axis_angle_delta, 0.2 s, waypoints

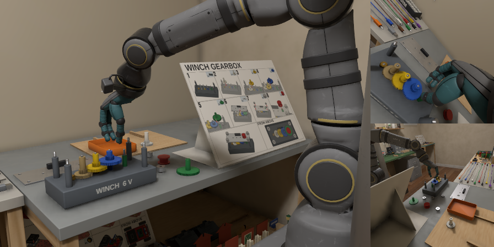R 477 149 111, -1 -1 -100, 100 1 -1, 21, tips 12 22 104, 20 57 105, 5 56 105. Base. Camera -160 508 290, 73 -65 -20, -67 -75 -1

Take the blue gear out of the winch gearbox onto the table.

position: 0.3 1.2 -0.7; rotation: 0.21 -0.26 -0.94 1.1; thumb: 0.0 0.0 0.0; index: 0.0 0.0 0.0; middle: 0.0 0.0 0.0
base: 0.0 0.0 0.0
